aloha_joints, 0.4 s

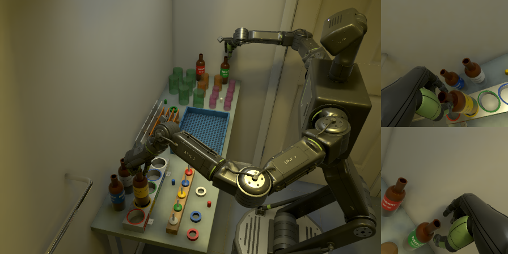R joints 47 81 -47 93 -144 80 -101, 462 -626 192, 8 -19 -98, 41 -89 21, 27, tips 15 18 124, 15 76 125, 6 44 75, -10 40 66, -22 39 60. L joints 79 50 -72 78 58 -70 42, 631 342 197, -1 0 -100, -98 -21 1, 9, tips 15 -30 124, 16 -62 125, 7 -45 62, -10 -43 56, -22 -41 51. Torso joints 433. Base. Camera 305 1026 1021, 16 -75 -64, -97 -23 2
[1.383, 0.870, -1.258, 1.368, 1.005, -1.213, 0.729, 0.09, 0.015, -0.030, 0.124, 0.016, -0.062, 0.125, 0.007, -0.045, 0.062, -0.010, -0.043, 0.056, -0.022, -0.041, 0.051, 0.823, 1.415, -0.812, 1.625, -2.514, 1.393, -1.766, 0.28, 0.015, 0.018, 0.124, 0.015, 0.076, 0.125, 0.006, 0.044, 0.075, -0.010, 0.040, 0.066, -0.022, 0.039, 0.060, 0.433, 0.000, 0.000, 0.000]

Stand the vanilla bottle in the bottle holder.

[1.370, 0.869, -1.260, 1.365, 0.998, -1.201, 0.732, 0.00, 0.017, -0.046, 0.119, 0.018, -0.046, 0.119, 0.007, -0.045, 0.062, -0.010, -0.043, 0.055, -0.021, -0.041, 0.051, 0.824, 1.413, -0.812, 1.623, -2.515, 1.394, -1.767, 0.28, 0.015, 0.018, 0.125, 0.015, 0.076, 0.125, 0.007, 0.044, 0.075, -0.010, 0.040, 0.066, -0.021, 0.040, 0.060, 0.433, 0.000, 0.000, 0.000]
